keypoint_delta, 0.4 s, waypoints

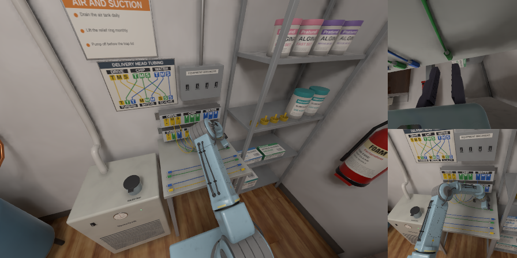R 241 685 735, 51 85 14, -27 1 96, 23. Camera 736, 0 59 81, 100 0 0

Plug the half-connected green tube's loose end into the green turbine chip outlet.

R516525508500501500500501500
